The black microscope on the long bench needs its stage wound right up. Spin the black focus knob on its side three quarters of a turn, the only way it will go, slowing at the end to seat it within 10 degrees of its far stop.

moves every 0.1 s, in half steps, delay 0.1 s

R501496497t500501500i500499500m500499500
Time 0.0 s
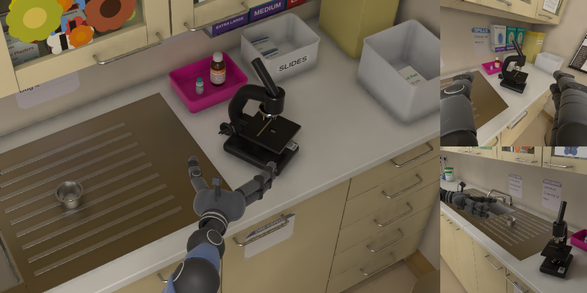C549 R513826513521521595598496479152t500408677i515590678m485590678e446892387

R503498505498500496500t500509500i500491500m500491500
R505502518498500492500t500512500i500488500m500488500
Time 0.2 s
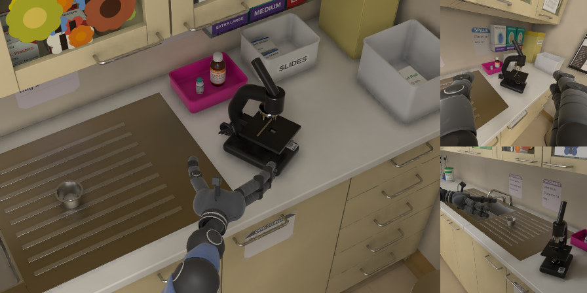C549 R513826514521521595598496479152t500409677i515589678m485589678e446892387

R507506535495502487500t500511499i500489499m500489499
R506512551493502479500t500508499i500490499m500490499
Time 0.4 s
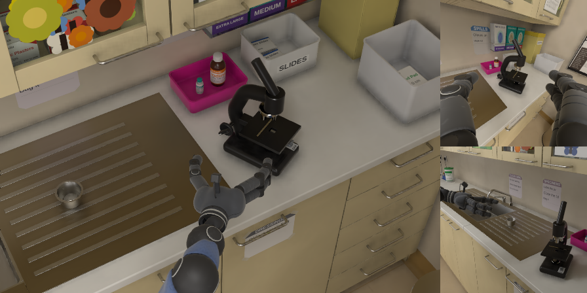C549 R513827516523522595597492479138t500419677i515579679m485579679e446892389

R507514564490500472500t500506500i500489500m500489500
R509518572488498468500t500506500i500488500m500488500
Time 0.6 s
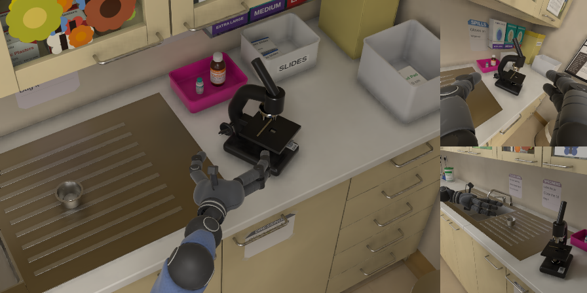C549 R514829523526523594596482478127t500423676i515573678m485573678e446894395

R509520572487498466500t500506500i500488500m500488500
R508522571485496467500t500507500i500488500m500488500
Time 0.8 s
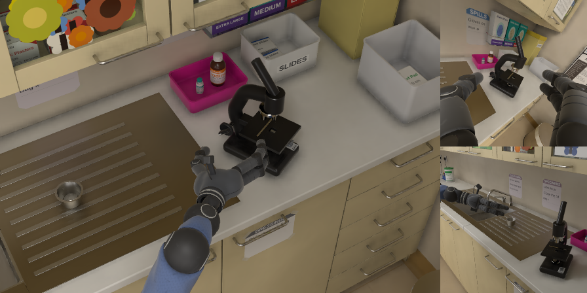C549 R515831531528524593593470480116t500427677i515566678m485566678e446895402

R504524568485496467500t500508500i500488500m500488500
R500524561485494467500t500509500i500488500m500488500
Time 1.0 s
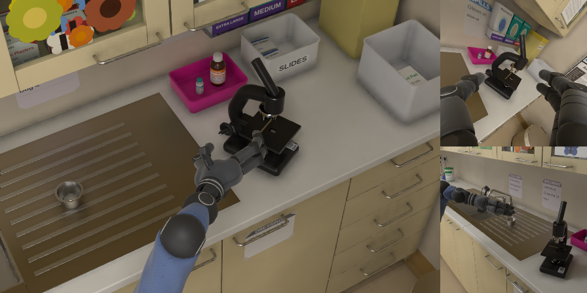C549 R515834539530526592589457483105t500431677i515558678m485558678e447896410

R499526555485494467500t500509500i500488500m500488500
R497528549483492468500t500509500i500488500m500488500
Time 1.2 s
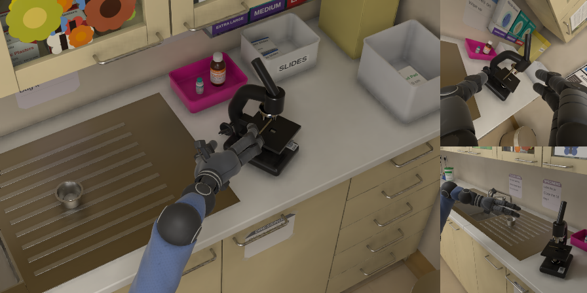C549 R515837546532527591583445487092t500437677i515551678m485551678e448898416

R493530542483492468500t500510500i500488500m500488500e506510515
R490530537483492468500t500510500i500488500m500488500e498498492
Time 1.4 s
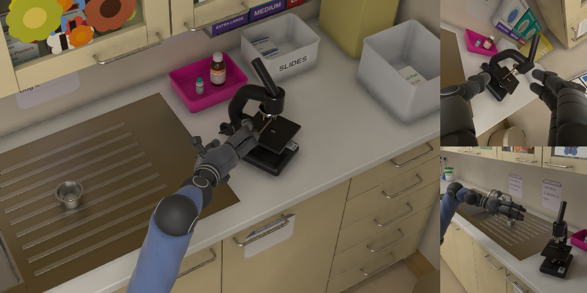C549 R514841552533529590575435493079t500443677i515544678m485544678e449900420

R487532532484492470500t500511500i500488500m500488500e500506491
R485532528483492468500t500512500i500488500m500488500
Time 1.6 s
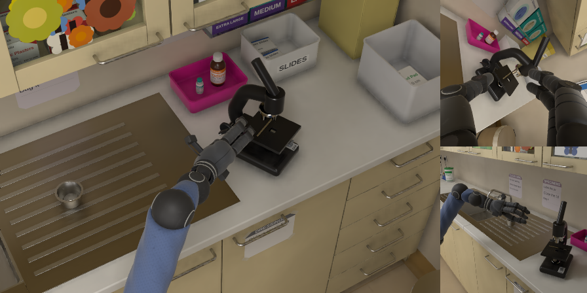C549 R513844556535531589567426500065t500449677i515537678m485537678e448899419

R484532526485490467500t500512500i500488500m500488500
R484532524485490467500t500512500i500490500m500490500
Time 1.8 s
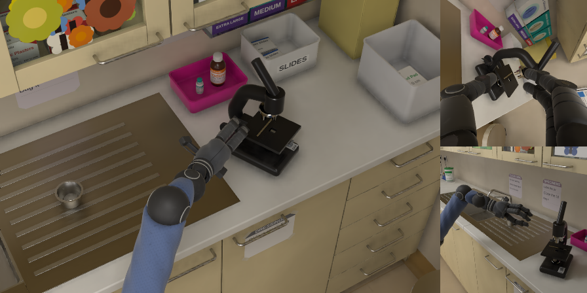C549 R511849560536532588555417508047t500458677i515528678m485528678e450902421

R482532521485492467500t500512500i500495500m500495500
R482532516486492469500t500512500i500497500m500497500
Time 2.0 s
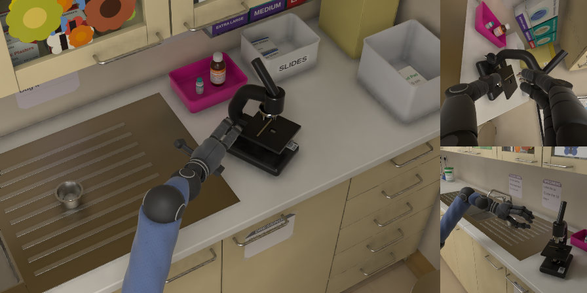C549 R510852562537532587547412513037t500464677i515523678m485523678e450904421

R481532512486492469500i500499500m500499500
R481532512485492467500t500506498i500493498m500493498
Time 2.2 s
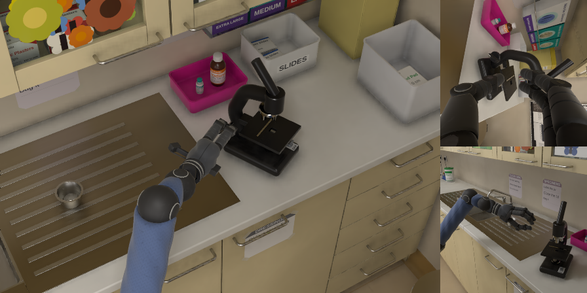C549 R507857564539533586533408520027t500473677i515522678m485522678e453909422

R481532510485494467500t500504500i500499500m500499500
R481530510485494467500t500507498i500496499m500496499
